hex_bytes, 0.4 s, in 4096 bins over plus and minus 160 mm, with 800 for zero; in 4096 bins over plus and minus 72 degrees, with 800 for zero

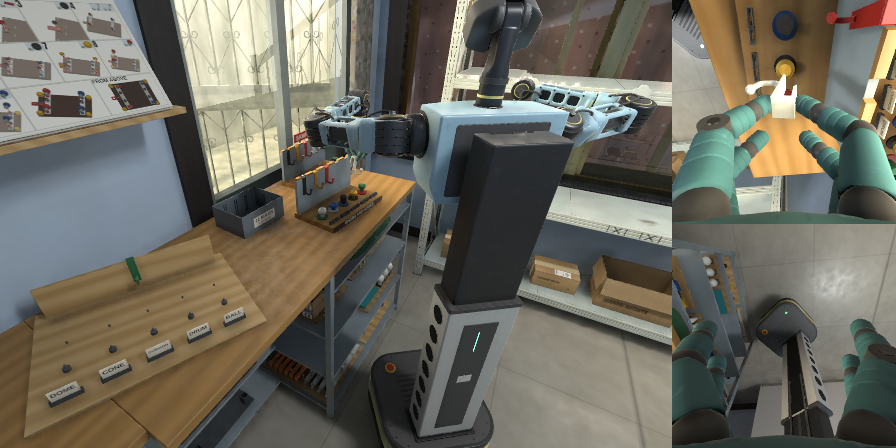R 635 406 1189, 0 100 0, 82 0 -57, 112, tips 19 -66 131, 19 66 131, -19 66 131, -19 -66 131. L 88 460 1303, 1 100 -1, -78 1 62, 15, tips 20 15 129, 19 -16 133, -19 -23 131, -19 23 131. Base. Camera 676, 0 52 86, 100 0 0

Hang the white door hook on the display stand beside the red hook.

7FD7FD7FF80080080000080080080080080080080080080080080080081DB817FE8097FF80FFED800800800800800800800800800800800800800800800
